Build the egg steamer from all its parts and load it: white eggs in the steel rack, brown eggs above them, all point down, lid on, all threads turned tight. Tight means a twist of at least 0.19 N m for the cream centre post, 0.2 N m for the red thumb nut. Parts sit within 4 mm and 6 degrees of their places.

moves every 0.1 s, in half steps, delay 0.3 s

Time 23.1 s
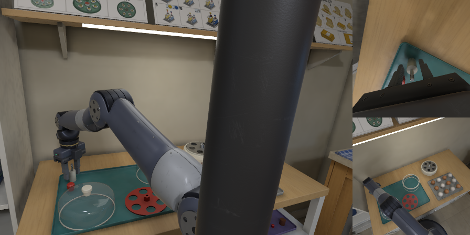C518 R405632443500600500540500592042e462542389

R503498499499500502460
R503498499500500500460
hold
hold
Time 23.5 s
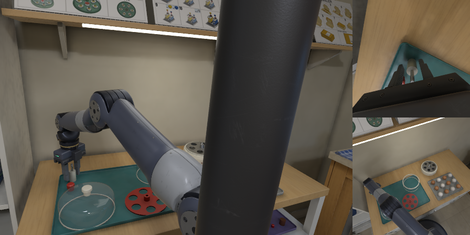C518 R405633443500600500540500592041e462542389

hold
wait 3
R503466499
R503434499
R503410499
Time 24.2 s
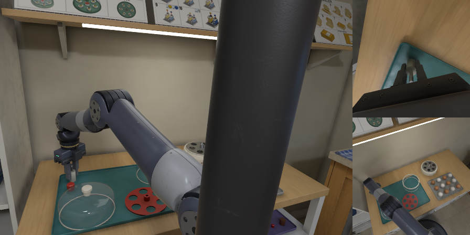C518 R405633443500600500540500592024e462542389

R503406499
R503416499
R504438498
R501466498
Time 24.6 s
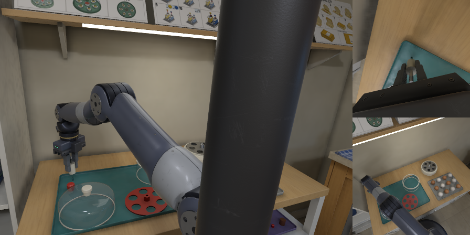C518 R405621443500600500540500592024e464536388

R501488498
hold
hold
hold
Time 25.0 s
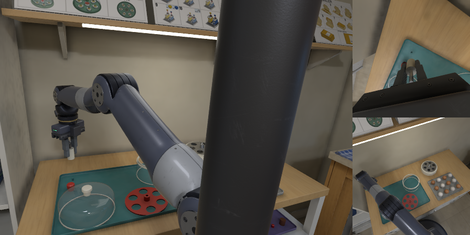C518 R405608443500600500540500592024e465530386

hold
R504498500
R506498501
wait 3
B499498500
